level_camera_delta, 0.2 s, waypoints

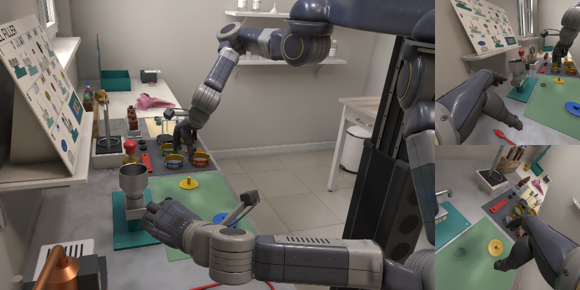R -87 475 1011, 0 100 -1, -50 1 87, 84, tips 15 -3 124, 24 96 126, 7 97 126, -10 40 66, -22 39 60. L -59 444 586, -6 74 67, 82 42 -39, 96, tips 15 12 123, 21 -106 124, 4 -106 125, -13 -107 122, -28 -104 102. Base. Camera 619, 2 40 92, 100 -5 0

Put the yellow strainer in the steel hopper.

R510533525501504501501t499499500i500501500m500500500r500500500l500500500 L500500500 B500500500
